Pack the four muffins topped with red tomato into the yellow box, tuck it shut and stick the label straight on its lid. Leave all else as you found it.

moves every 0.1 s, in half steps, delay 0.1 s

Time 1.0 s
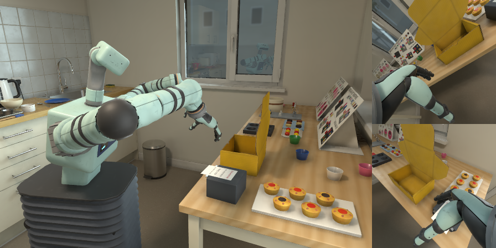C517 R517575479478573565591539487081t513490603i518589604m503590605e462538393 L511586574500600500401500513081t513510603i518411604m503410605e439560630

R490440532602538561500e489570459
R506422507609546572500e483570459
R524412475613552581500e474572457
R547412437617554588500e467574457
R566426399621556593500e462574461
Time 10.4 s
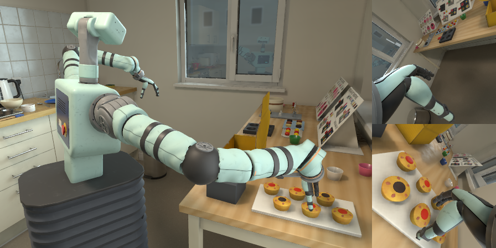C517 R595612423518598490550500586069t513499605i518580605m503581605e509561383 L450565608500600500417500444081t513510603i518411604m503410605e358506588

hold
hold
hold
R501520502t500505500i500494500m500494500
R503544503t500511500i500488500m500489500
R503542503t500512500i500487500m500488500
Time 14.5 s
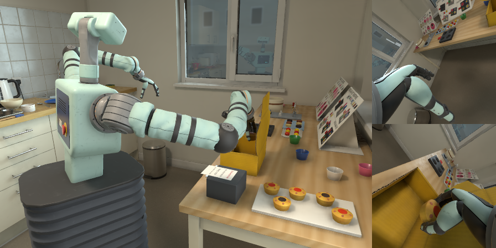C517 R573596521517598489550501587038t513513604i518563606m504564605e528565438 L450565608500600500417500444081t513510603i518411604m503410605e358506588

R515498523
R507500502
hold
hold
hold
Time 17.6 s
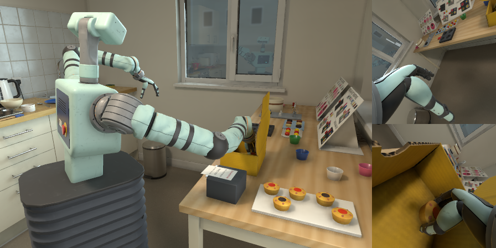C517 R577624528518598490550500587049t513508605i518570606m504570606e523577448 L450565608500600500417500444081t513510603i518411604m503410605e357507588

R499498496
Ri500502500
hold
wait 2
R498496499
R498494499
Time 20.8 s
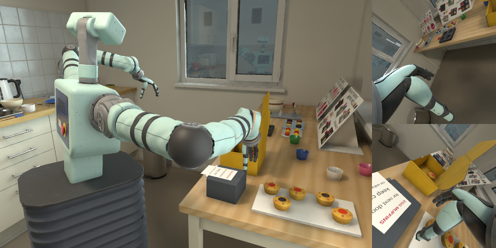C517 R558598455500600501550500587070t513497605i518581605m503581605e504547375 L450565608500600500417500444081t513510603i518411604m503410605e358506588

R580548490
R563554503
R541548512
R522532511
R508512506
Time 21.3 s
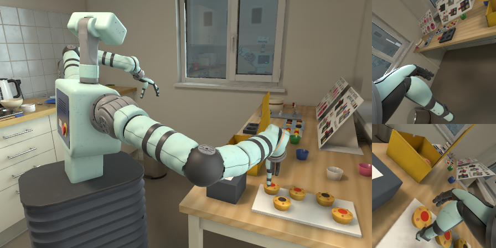C517 R575611454499600500550500587070t513497605i518581605m503581605e510563385 L450565608500600500417500444081t513510603i518411604m503410605e358507588

hold
hold
hold
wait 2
R496496501
R497496503
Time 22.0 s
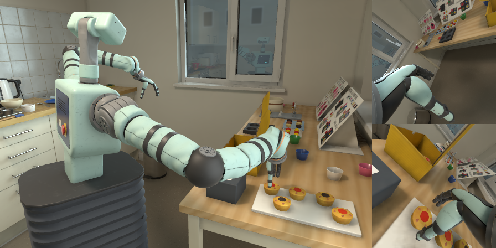C517 R576612455500600500550500587070t513497605i518581605m503581605e511565386 L450565608500600500417500444081t513510603i518411604m503410605e358507588

hold
hold
hold
R499522498t500505500i500495500m500495500
R501546498t500510500i500489500m500489500
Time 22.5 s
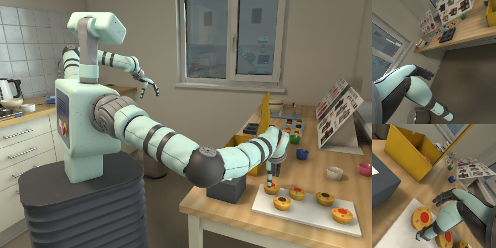C517 R576613455500600500550500587070t513498605i518581605m503581605e511565386 L450565608500600500417500444081t513510603i518411604m503410605e358507588

R501544498t500511500i500488500m500488500
R498530499t500510500i500490500m500490500
R498514499t500503500i500495500m500495500
Rt500503500m500497500
Rt500502500
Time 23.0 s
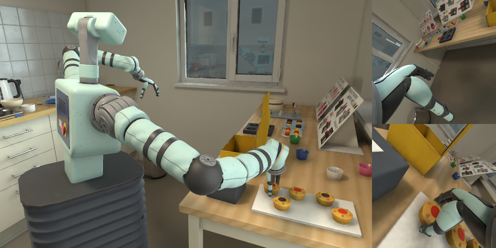C517 R576622455500600500550500587045t513509605i518567605m504567605e510571388 L450565608500600500417500444081t513510603i518411604m503410605e358507588

Rt500503500
Rt500502500i500498500m500499500
R498496499t500506499i500494499m500497499
R498494499t501510499i500491499m500495499
R498488499t501511499m500495499
R498466501t501508499
R496442499t500505500m500497500
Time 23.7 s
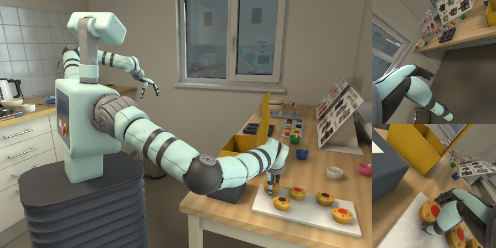C517 R576621455500600500550500587036t513514604i518562605m504563605e510570388 L450565608500600500417500444081t513510603i518411604m503410605e358507588

R483420490t500503500m500497500
R464408483t500502500i500497500
R438420486
R417440498t500502500
R404462522i500498500e476440471
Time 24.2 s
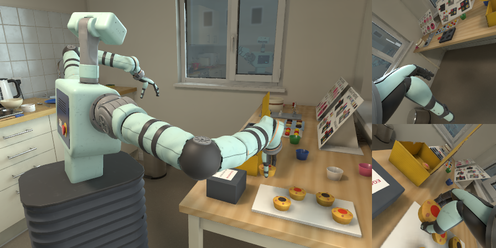C517 R569601453501600500550500586035t513514605i518562605m504561605e507555379 L450565608500600500417500444081t513510603i518411604m503410605e358507588

R404480545t500502500e489464491
R426488570m500499500e517504516
R452490588e541546543
R484496600t500502500
R510496603
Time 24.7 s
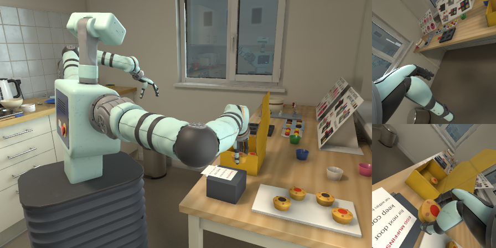C517 R548596468500600499550500586036t513513605i518562606m504561605e508550380 L450565608500600500417500444081t513510603i518411604m503410605e358507588

R520496604
R523494606
R525496605
R525498605
R525498605
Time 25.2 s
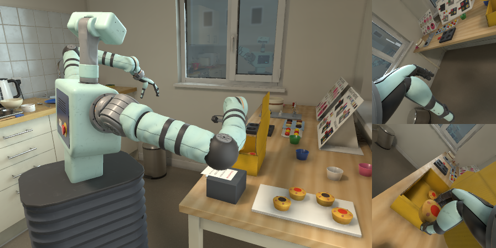C517 R554596497499600499550501587037t513512605i518562606m504561605e523564407 L450565608500600500417500444081t513510603i518411604m503410605e358506588

R526498603
R526498603
R525498599
R520498580
R515500556
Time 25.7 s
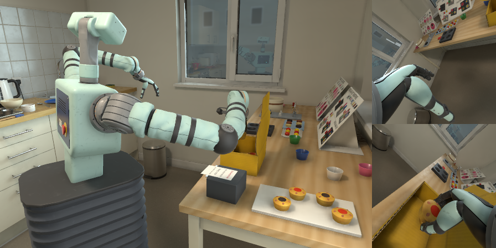C517 R562596526499600499550501587037t513512605i518562606m504561605e528566438 L450565608500600500417500444081t513510603i518411604m503410605e358506588

R508500529
R504498505
hold
hold
hold
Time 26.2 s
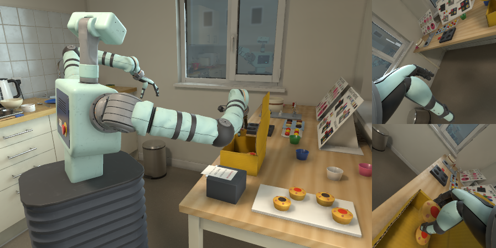C517 R564596535500600500550500587037t513512605i518562606m504561605e527565446 L450565608500600500417500444081t513510603i518411604m503410605e357507588

hold
R499498496
hold
R501498496
hold
hold
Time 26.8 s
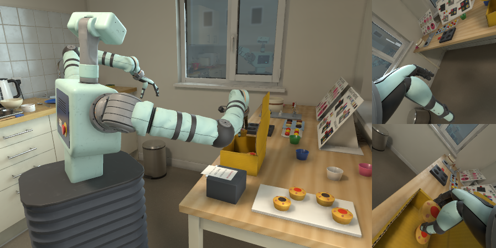C517 R564596534500600500550500587037t513512605i518562606m504561605e527566446 L450565608500600500417500444081t513510603i518411604m503410605e357507588

hold
R498516499
R498540499
R497564497
R497578497
R498576499
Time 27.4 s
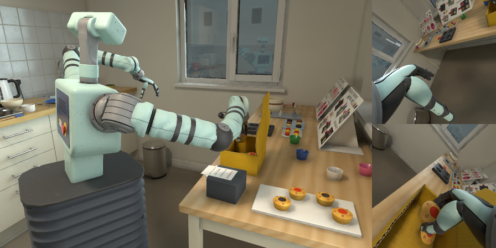C517 R564605534500600500550500587037t513512605i518562606m504561605e526570446 L450565608500600500417500444081t513510603i518411604m503410605e358506588

R499568498
R497554497
R497538497
R499520498
hold
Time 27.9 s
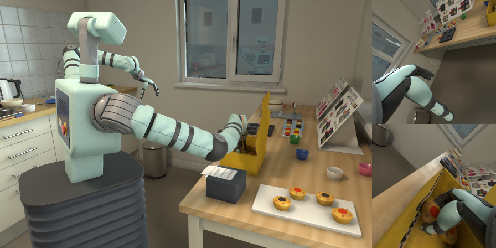C517 R564623534500600500550500587037t513512605i518562606m504561605e522578447 L450565608500600500417500444081t513510603i518411604m503410605e357507588

hold
hold
Rt500501500i499500500m500501500
Rt500495500i500507501m500508501
Rt500489500i500515500m500516500
Rt500487500i500516500m500517500
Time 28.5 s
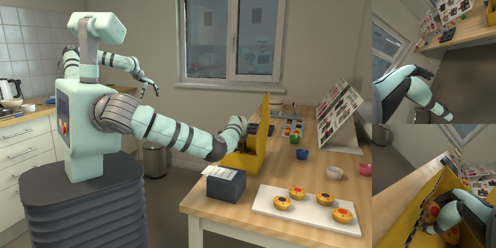C517 R564624534500600500550500587041t513511605i518564606m504564606e522579447 L450565608500600500417500444081t513510603i518411604m503410605e358506588

Ri500512499m500512499
hold
hold
hold
hold
hold
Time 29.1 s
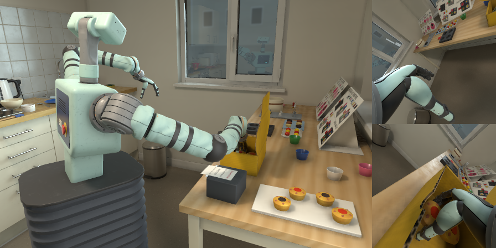C517 R564624534500600500550500587070t512497605i518581605m503581605e522579447 L450565608500600500417500444081t513510603i518411604m503410605e358506588

hold
R498494499
R498492499
R499492496
R499480496
R499458498
R499432498
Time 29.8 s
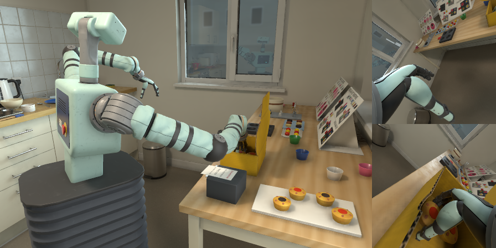C517 R564622534500600500550500587070t512497605i518581605m503581605e523578446 L450565608500600500417500444081t513510603i518411604m503410605e358506588

R498410499
R494404487500502500500
R489410466498508499500
R480434441495514497500
R471468417495520497500
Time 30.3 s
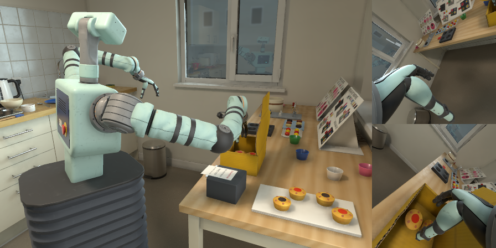C517 R563600531501600499553500585070t513498605i518581605m503581605e527568442 L450565608500600500417500444081t513510603i518411604m503410605e358507588

R465490404495522495500
R464498400493524496500
R464500400493524496500
R464500400493524496500
R464498400493524498500
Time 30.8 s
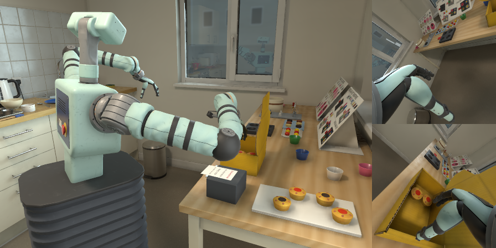C517 R554596506506600494569500572070t513498605i518581605m503581605e527565419 L450565608500600500417500444081t513510603i518411604m503410605e358507588

R465498402491524498500
R464500400491526496500
R466500399493526496500
R479500400493524496500
R499504399493524496500
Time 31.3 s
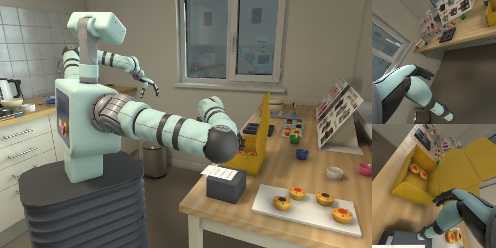C517 R544596479508599487584500554070t513498605i518581605m503581605e521555397 L450565608500600500417500444081t513510603i518411604m503410605e358506588

R524510404493522498500
R550512416496518499500
R569514427498514501500
R580516437498510501500
R584516444498508501500
